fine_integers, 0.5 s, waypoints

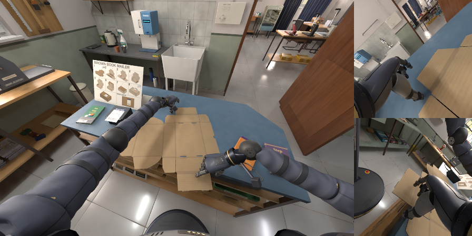R 321 -140 19, -1 14 -99, -9 99 14, 57, tips 15 -3 124, 15 96 125, 6 44 75, -10 40 66, -22 39 59. L 785 14 32, 30 -18 -94, -81 48 -35, 56, tips 15 2 125, 15 -96 125, 6 -44 74, -10 -40 66, -21 -39 60. Base. Head 0 46. Camera 130 0 590, 70 0 -72, 0 -100 0
32084,-13971,1880,1418,-31232,-2195,5737,1511,-270,12443,1527,9563,12534,601,4371,7453,-970,3998,6574,-2154,3930,5919,78537,1368,3163,-14536,25414,-4571,5641,1529,173,12459,1508,-9561,12544,596,-4375,7418,-976,-3995,6621,-2148,-3913,5978,0,0,0,-8,8001

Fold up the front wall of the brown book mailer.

35039,-14248,1857,747,-31267,-2213,5773,1496,-267,12445,1524,9634,12552,602,4371,7463,-971,3998,6579,-2140,3929,5928,76850,3380,2808,-13928,25966,-4470,5810,1431,371,12450,1552,-9603,12595,598,-4386,7382,-982,-4007,6577,-2118,-3926,5953,-1,0,3,-16,7999
